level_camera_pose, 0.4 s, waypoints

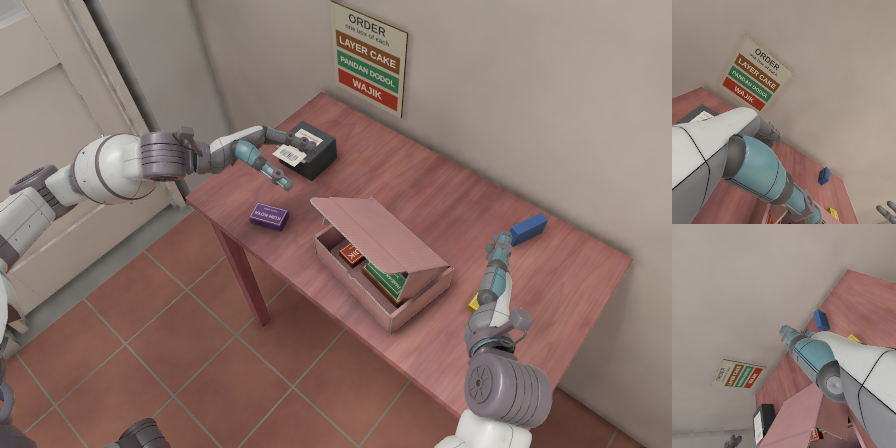R 142 688 429, -61 5 79, 72 45 53, 35, tips 73 128 92, 38 177 120, 6 189 126. L -127 722 659, 85 37 -37, -36 -10 -93, 113, tips 40 -1 155, 30 -131 153, 6 -136 154. Base. Camera 964, -5 81 58, 100 6 0
R536672357439505579572545553035t500500500i500500500m500500500 L468680415585537463464490407113t500500500i500500500m500500500 B500500500

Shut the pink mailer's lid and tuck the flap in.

R535673359436508576571544555035t500501500i501501500m499500501 L470679414583540462462493408119t481515496i500501501m500506500
